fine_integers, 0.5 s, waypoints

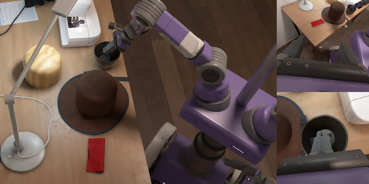R 35 -636 826, 38 -44 -82, -76 -65 0, 3. L 434 51 1160, -5 -80 -60, -100 6 1, 94. Camera 1076 -68 2318, -53 -18 -83, -54 82 16
3464,-63643,82552,25167,-11660,8036,327,43363,5067,116012,16089,-17068,7922,9400

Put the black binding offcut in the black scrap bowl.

3393,-63575,82238,25170,-11659,8022,4227,43366,5071,116012,16084,-17065,7923,9400
